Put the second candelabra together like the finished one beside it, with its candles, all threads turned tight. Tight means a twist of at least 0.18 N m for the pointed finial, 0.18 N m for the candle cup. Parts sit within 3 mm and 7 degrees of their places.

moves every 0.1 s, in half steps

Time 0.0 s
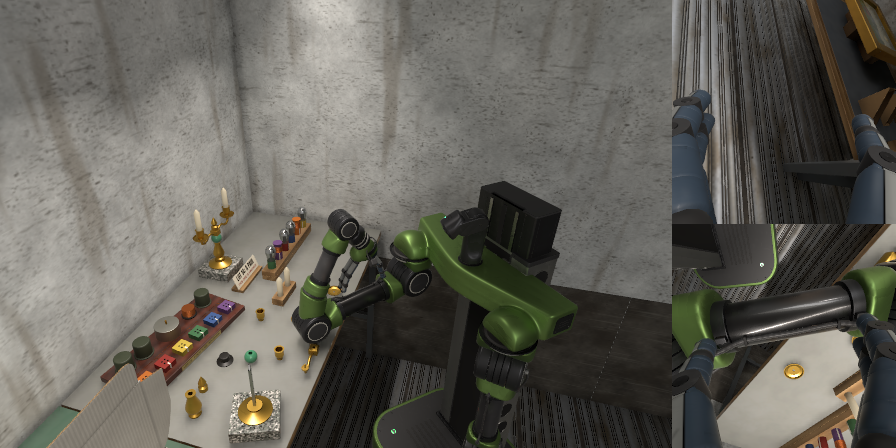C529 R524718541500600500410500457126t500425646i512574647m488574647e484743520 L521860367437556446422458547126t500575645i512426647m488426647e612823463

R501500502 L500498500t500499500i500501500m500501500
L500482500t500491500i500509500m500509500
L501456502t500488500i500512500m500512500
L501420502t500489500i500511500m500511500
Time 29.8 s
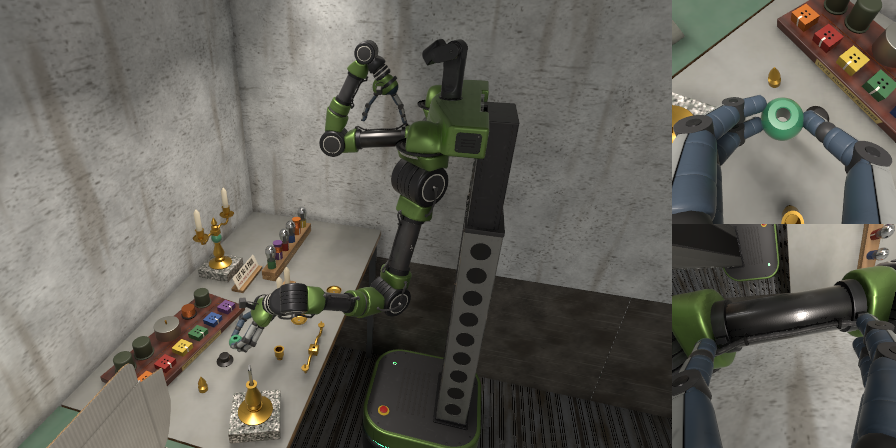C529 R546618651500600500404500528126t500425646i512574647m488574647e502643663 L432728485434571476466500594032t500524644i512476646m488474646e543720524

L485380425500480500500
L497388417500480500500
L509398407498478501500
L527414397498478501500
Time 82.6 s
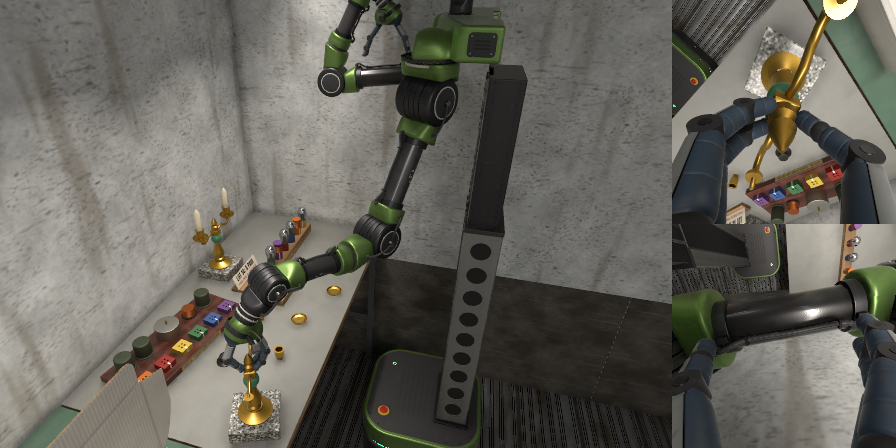C529 R546561651500600500404500528126t500425646i512574647m488574647e502586663 L449712447500600500411500454017t500518644i512485645m488483645e532658510

Lt500484494i500512496
Lt500486495m500513496
Li500511496
Lt500487495m500512496
L501496502498516501500i500510496m500511496
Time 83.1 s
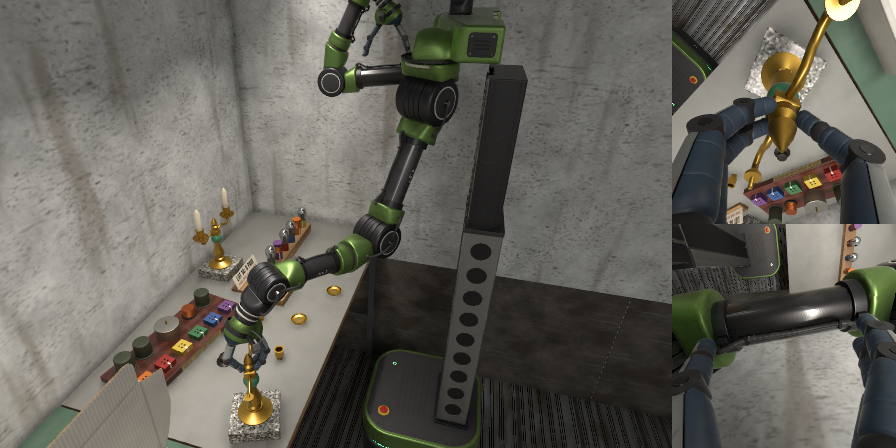C529 R546561651500600500404500528126t500425646i512574647m488574647e502586663 L449712447500600500412500453018t500519644i512485645m488483646e532658510

L503496503500558500500t500488496i500510497
L503496503500600500500t500487495i500511496m500512496
L501496504501632502500t500488496i500509497m500510497
L501496504501648502500
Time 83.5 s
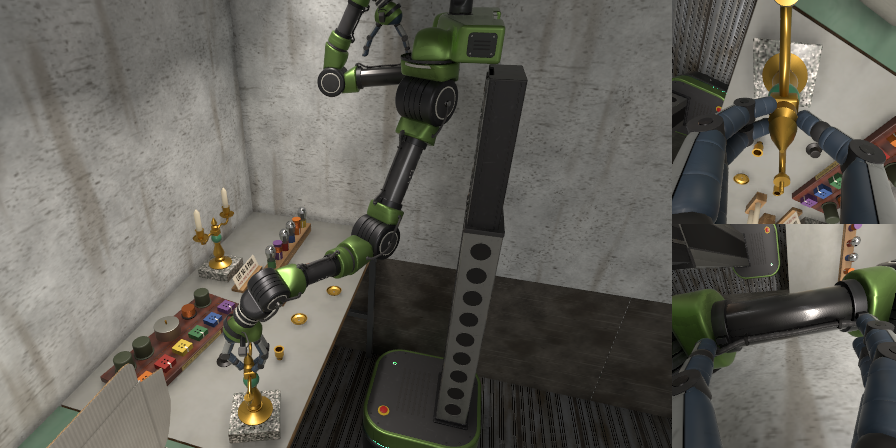C529 R546561651500600500404500528126t500425646i512574647m488574647e502586663 L449712447502600500400502500018t500519644i512485646m488483646e531656507

L501496504501656504500t500486494i500510496m500511496
L501496504501658504500t500488496i500509497m500510497
L502496506503658503500t500486495i500510496m500511496
L502496506501658502500t500489497i500508498m500509497
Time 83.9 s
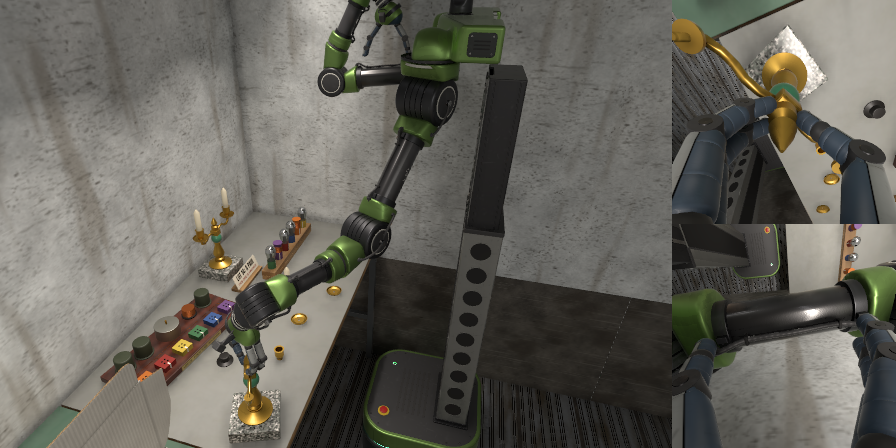C529 R546561651500600500404500528126t500425646i512574647m488574647e502586663 L449712447501600499432501574018t500519644i512485646m488483646e524649497

L504496505503658500500
L504494505503646500500t500493498i500505498m500506498
L504494505503610500500t500498499i500501499m500501499
L504496505503554500500t500501500i500499500m500499500
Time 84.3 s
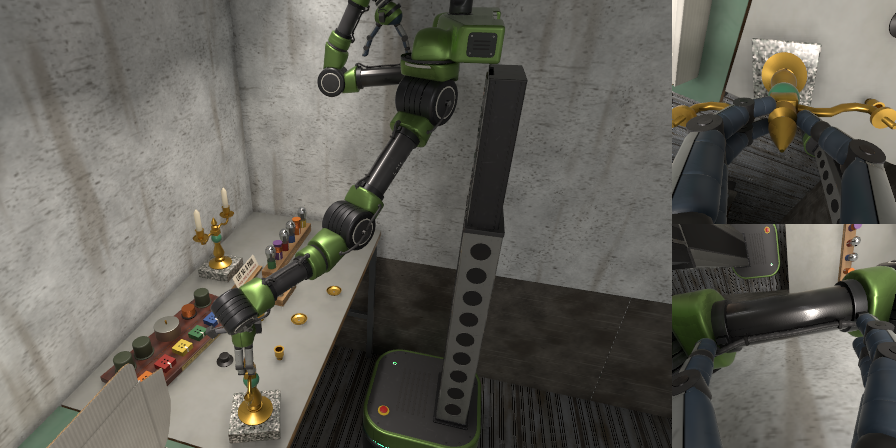C529 R546561651500600500404500528126t500425646i512574647m488574647e502586663 L449712447500600499497501600020t500520645i512484646m488482646e512637488

L503496503503478500500t500502500i500498500m500498500
L504496502500414500500
L503496500500372500500
L503496503501362502500
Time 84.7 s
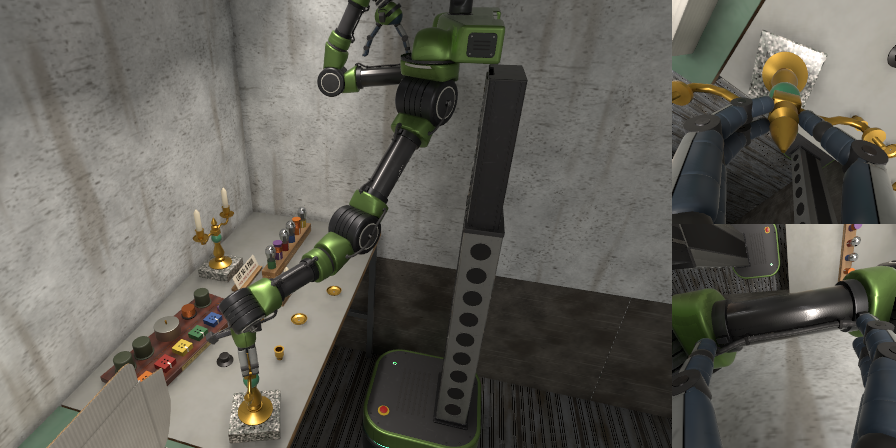C529 R546561651500600500404500528126t500425646i512574647m488574647e502586663 L449712447501600499459501591024t500522645i512482646m488481646e516641490

L501494504503382503500
L501496504503408503500t500500499
L501496502501430502500
L501498502501442502500t500499500
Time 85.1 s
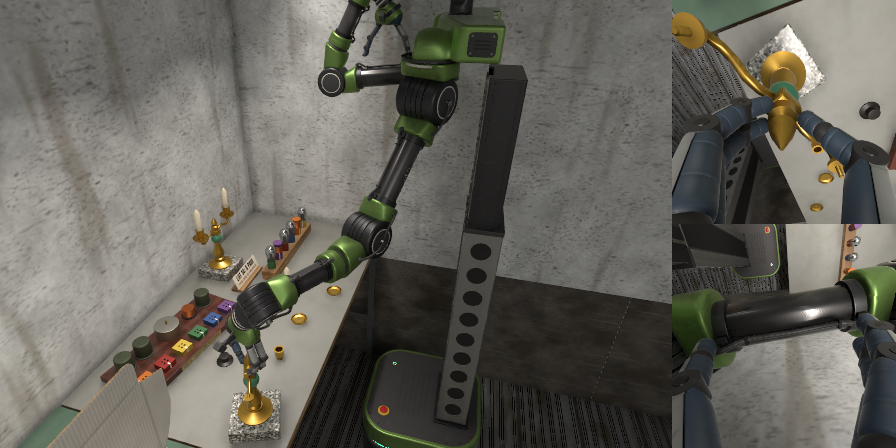C529 R546561651500600500404500528126t500425646i512574647m488574647e502586663 L449712447500600500420500560024t500522644i512482646m488480646e524649497

L501498502498446501500
L503498503498438501500
L504498502498410501500t500499500
L506498501500382500500
